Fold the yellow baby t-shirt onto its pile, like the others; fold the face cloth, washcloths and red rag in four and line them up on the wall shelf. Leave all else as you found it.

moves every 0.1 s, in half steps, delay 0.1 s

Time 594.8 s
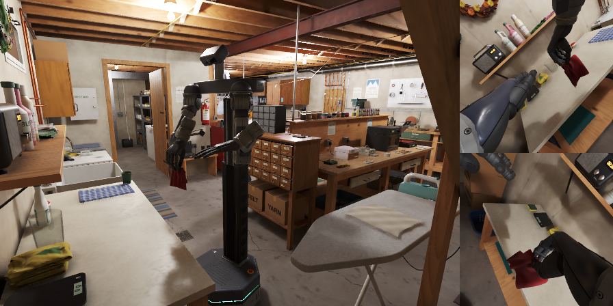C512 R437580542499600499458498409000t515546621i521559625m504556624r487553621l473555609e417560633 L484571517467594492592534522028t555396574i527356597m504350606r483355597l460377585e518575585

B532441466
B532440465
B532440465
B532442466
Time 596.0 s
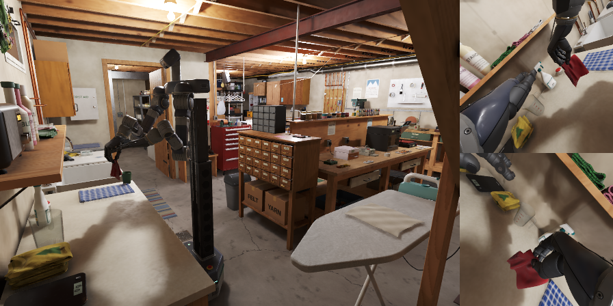C512 R338580584499600499436498423000t515546621i521559625m504556624r487553621l473555609e345560676 L378571548466594501594534497028t555396574i527356597m504350607r483355597l460377585e430575604

hold
hold
hold
Lm500501500
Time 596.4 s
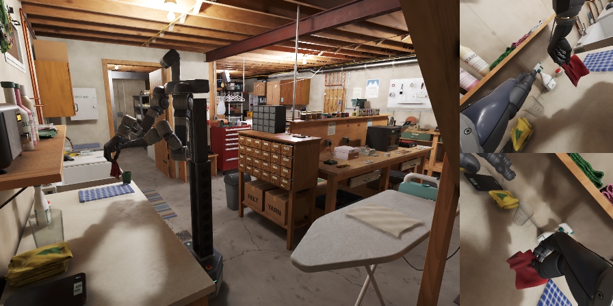C512 R339580584498600499435498424000t515546621i521559625m504556624r487553621l473555609e343560677 L378571548466594501594534497028t555396574i527356597m504350606r483355597l460377585e427575605

Lm500497496
Lm500496495
hold
hold
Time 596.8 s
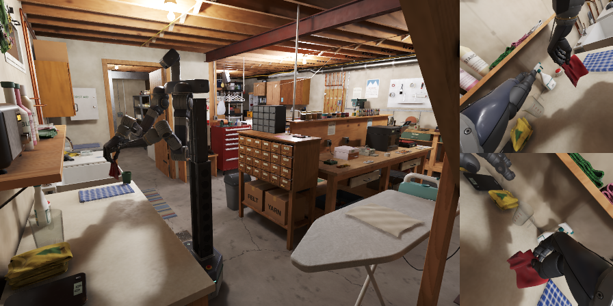C512 R337580585499600499435498424000t515546621i521559625m504556624r487553621l473555609e343560677 L376571548466594501594534497028t555396574i527356597m504350607r483355597l460377585e427575605

hold
Lm500501500
Lm500497496
Lm500496495
